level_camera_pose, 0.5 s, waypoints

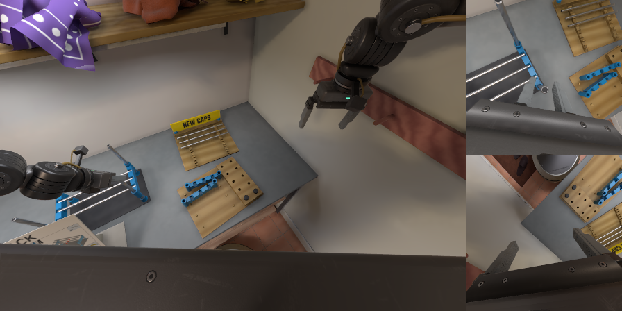R 265 333 345, 0 100 0, -100 0 2, 110. L -438 537 274, 7 87 49, 99 0 -14, 34. Base. Head 1 54. Camera 773, 0 82 57, 100 0 0
R566583336500600500400500502110 L391634319507587549599500486034 B500500500 E500500

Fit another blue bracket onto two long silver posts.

L401632333491593535596499528052
